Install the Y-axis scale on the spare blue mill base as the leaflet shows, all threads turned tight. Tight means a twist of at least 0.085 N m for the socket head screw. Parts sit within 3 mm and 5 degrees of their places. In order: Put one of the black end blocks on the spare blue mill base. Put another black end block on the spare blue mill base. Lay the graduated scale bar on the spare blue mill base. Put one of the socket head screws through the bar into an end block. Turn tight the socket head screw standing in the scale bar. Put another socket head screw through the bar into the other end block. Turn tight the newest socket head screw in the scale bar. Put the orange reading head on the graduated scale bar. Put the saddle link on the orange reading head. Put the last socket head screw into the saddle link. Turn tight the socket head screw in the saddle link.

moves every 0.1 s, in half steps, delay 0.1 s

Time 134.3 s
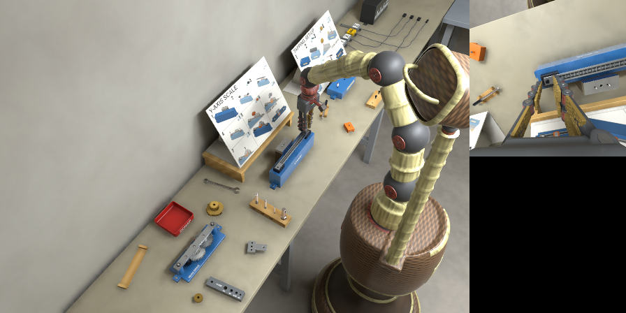C549 R560836589500600500434500424026e608706518

R499498492502374498500e494496503
R501496492502374498500e496496502
R503496492500374500500e498496502
R505498490500374498500
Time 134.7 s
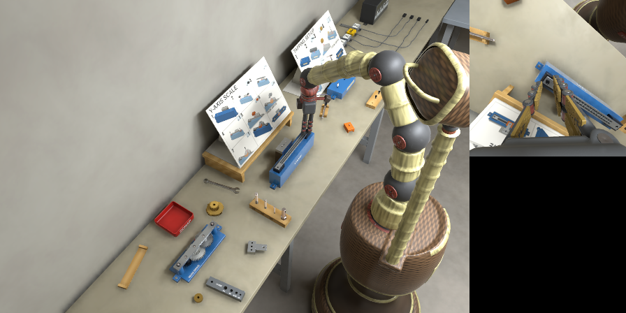C549 R560836588500600501526500403026e608705517

R505498492500374498474
R505500492502374498500
R507500495500382500500
R506500497500422500500
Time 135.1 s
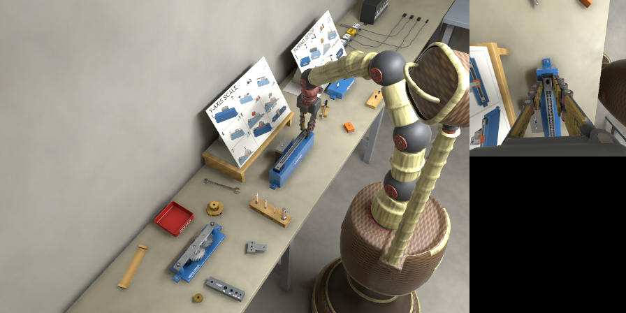C549 R561837587500600500586500448026e608705517

R504498498500468500500
hold
hold
hold
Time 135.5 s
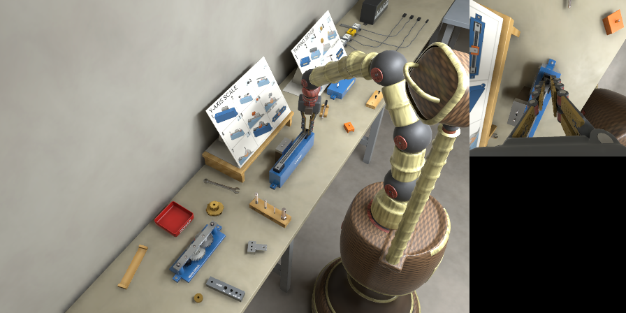C549 R561837587500600500598500480009e609705517

hold
hold
R498496498500548500500
R496496500500596502500
